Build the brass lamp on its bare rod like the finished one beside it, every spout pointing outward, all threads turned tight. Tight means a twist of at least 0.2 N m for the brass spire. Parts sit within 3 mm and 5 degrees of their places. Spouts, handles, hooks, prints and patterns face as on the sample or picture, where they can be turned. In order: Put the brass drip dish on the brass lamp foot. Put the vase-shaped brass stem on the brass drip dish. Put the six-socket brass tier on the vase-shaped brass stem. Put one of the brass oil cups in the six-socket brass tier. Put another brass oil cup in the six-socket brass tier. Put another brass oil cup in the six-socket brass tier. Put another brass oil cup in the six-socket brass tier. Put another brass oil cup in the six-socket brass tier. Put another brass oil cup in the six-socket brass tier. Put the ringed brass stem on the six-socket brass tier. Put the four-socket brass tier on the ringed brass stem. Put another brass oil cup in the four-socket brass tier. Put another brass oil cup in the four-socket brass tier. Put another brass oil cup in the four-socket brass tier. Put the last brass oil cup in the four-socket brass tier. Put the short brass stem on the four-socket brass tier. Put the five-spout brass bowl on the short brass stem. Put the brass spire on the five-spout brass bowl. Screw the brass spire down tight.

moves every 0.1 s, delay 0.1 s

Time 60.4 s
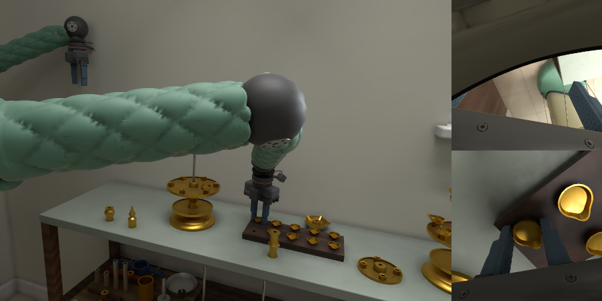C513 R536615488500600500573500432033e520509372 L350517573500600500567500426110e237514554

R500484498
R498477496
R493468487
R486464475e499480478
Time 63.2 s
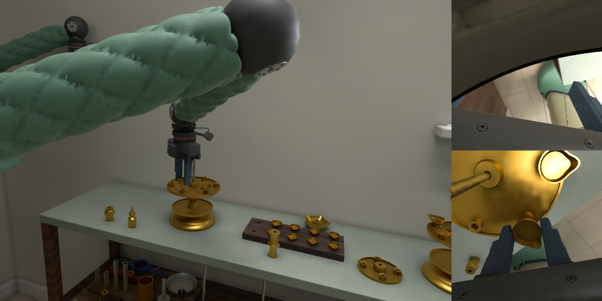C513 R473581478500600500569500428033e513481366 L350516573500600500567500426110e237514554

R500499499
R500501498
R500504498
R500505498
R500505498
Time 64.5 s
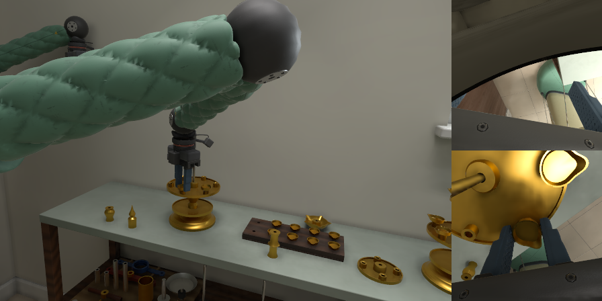C513 R473586478500600500569500428033e514484367 L350516573500600500567500426110e237514554

R500500499499500500509
hold
hold
R500497498
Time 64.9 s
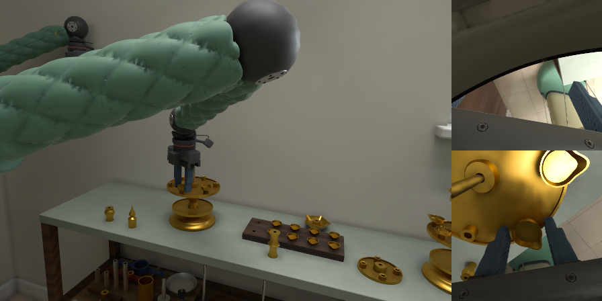C513 R473587478500600499569499428042e514484368 L350517573500600500567500426110e237514554

R500488498501500500500e498496502
R501478498501500500503e497491498
R509474487
R519476473
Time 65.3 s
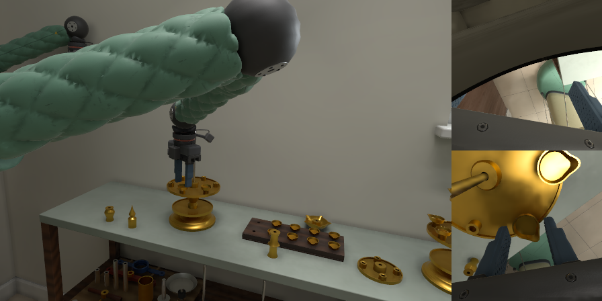C513 R474579476500600500569500428045e513480363 L350517573500600500567500426110e237514554

R529488461500499500500
R535502455e507513453
R540512455500499500500e506517454
R544515459500499500500e505520456
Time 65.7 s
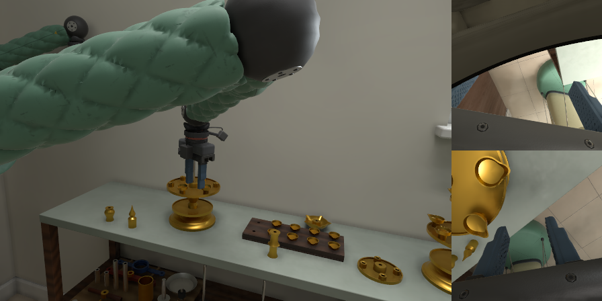C513 R488579458500600500570500429045e515485340 L350516573500600500567500426110e237513554

R548516469500498500500e504520467
R552517479e507531475
R555518492499499500500e509534490
R557518503499499500500e508526506
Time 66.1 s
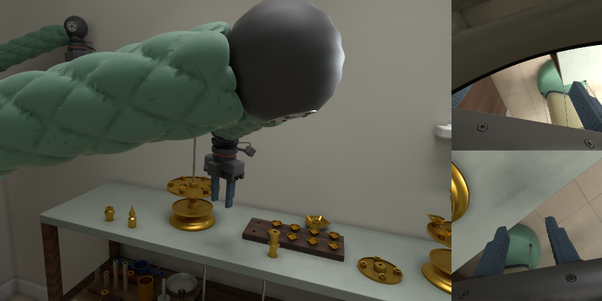C513 R510587449499600500571500430045e517497327 L350516573500600500568500426110e237514554

R554516517500498499500e507515524
R552515527e506509536
R549514534501498499500e506510545
R546515536e505512548
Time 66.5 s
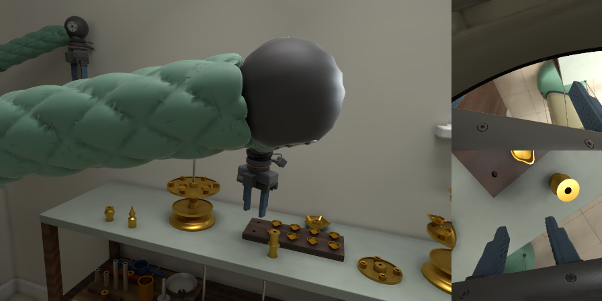C513 R533594459499600500573500432045e520501338 L350517573500600500567500426110e237514554

R536522529
R525529521
R512526511
R504519504
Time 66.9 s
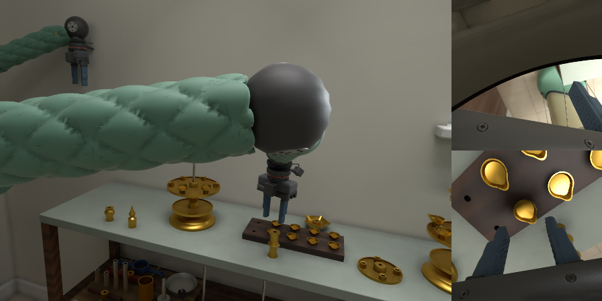C513 R545605468499600500573500432045e521508350 L351517573500600500567500426110e237514554

R500509500
hold
hold
hold
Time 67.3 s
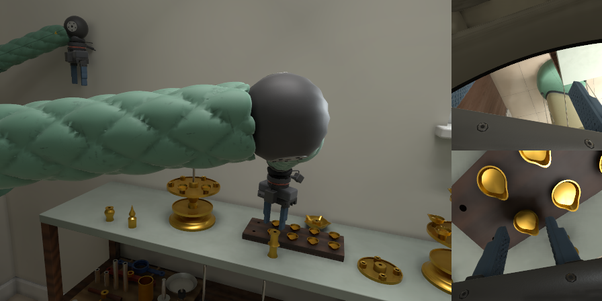C513 R545608468500600500574500432045e522509350 L350516573500600500567500426110e237514554

hold
hold
R499505498
R499511498500499500500
R499515498
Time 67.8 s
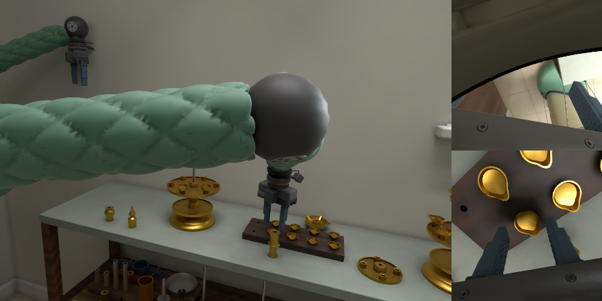C513 R545610468500600500574500432045e522510351 L350517573500600500567500426110e237514554

R500513499
R500510499
R500505499
hold
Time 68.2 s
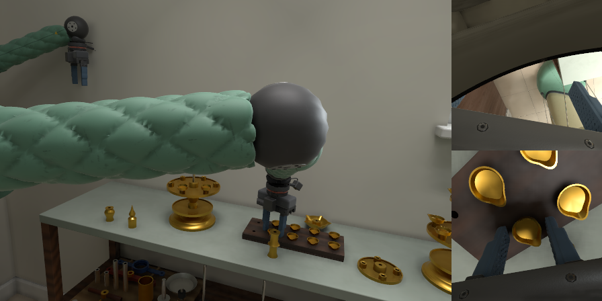C513 R545615468500600500574500433045e522512352 L350517573500600500567500426110e237514554

hold
R500499498500500500460
R500499499500500500460
R500499499500500500460
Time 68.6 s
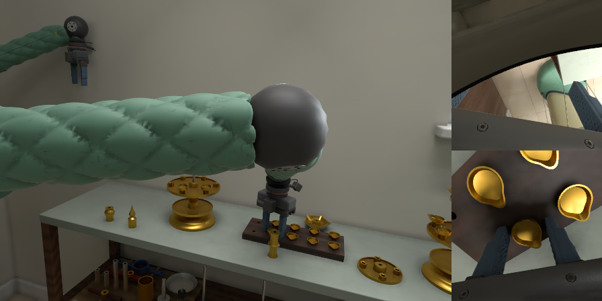C513 R545616468500600500574500433034e522513352 L350516573500600500567500426110e237514554

R500498499500500500466
hold
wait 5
R499499498
hold
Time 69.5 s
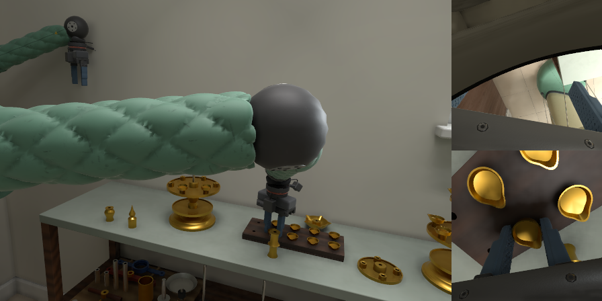C513 R545615468500600500574500433033e522512352 L350517573500600500567500426110e237514554

hold
R500498499
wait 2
R500496499e500500510
R500492499
R500486499
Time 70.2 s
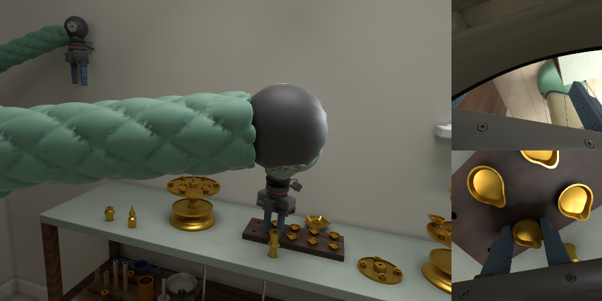C513 R545615468500600500574500433033e522511352 L350516573500600500567500426110e237514554

R498481499500499500500
R494470502500492500500
R488463505500484500500
R481465510500476500500e497487511
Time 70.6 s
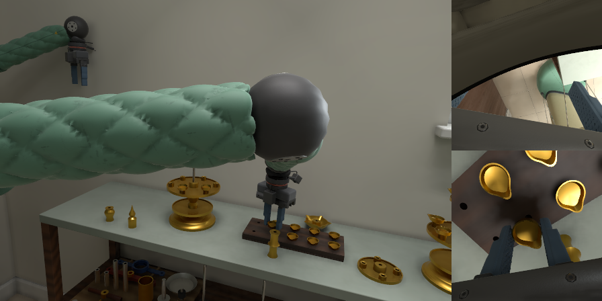C513 R543605469500600500579500439033e521507350 L350517573500600500567500426110e237514554

R476474513500471500500
R474479515500468500500
R474482514500466501500
R474483514500467501500
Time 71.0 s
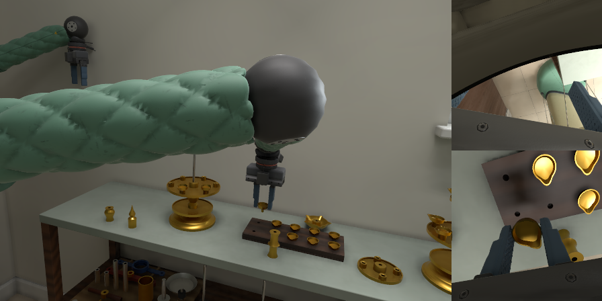C513 R533594475500600500598500478033e520503354 L350517573500600500567500426110e237514554

R474482514500467500500e498497518
R475482513500467500500e497494519
R475481513500467500500
R474481514500468500500
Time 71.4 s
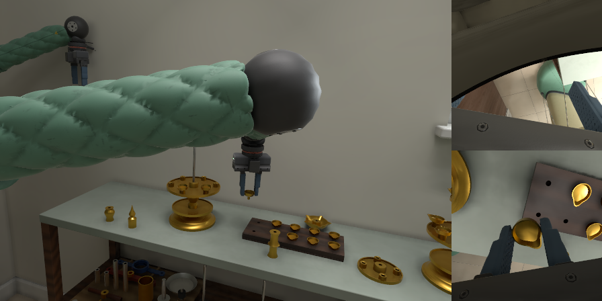C513 R522587482500600500596500527033e520500359 L350517573500600500567500426110e237514554

R474482514500467500500
R474483514500467501500
R474482514500467501500e496496522
R474481514500467500500
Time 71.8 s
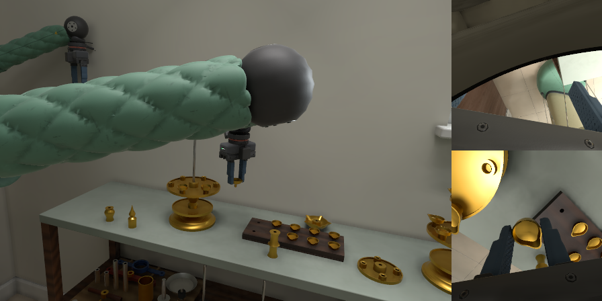C513 R511580489500600500572500569033e518498365 L350517573500600500567500426110e237514554

R474483514501468500500
R473493514501471500500
R476504513500478500500
R485512508500487500500
